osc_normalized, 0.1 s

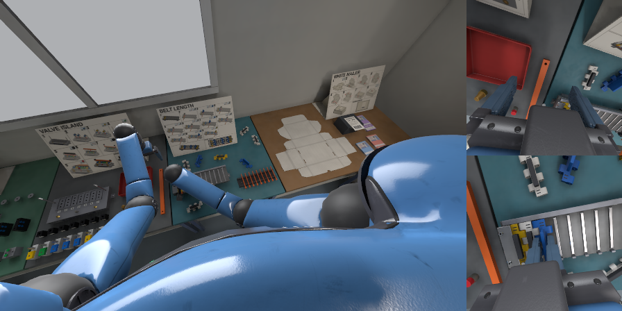R 473 134 69, 26 0 -97, 0 -100 0, 13. L 606 286 142, 0 0 -100, 11 -99 0, 94. Base. Camera 97 -19 848, 51 -14 -85, -27 -96 0

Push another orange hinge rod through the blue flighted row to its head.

[0.000, 0.000, 0.056, 0.000, 0.000, 0.000, 0.73, 0.000, -0.005, -0.002, 0.000, 0.000, 0.000, -0.15, 0.000, 0.000, 0.000]
